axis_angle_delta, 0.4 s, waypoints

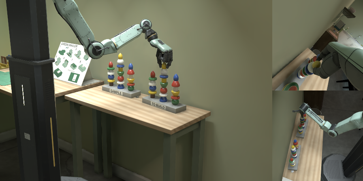R 562 -372 261, 1 0 -100, 6 -100 0, 11, tips 17 35 148, 21 77 150, 9 54 76, -14 52 67. Camera -1237 -1545 738, 76 59 -28, 61 -79 0

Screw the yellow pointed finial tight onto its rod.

position: 0.1 0.1 -0.2; rotation: 0.00 0.04 -1.00 19.0; gripper: 0.0; thumb: 0.7 2.6 -0.8; index: 0.4 -2.6 -0.9; middle: 0.0 -0.1 0.1; ring: 0.0 0.0 0.0
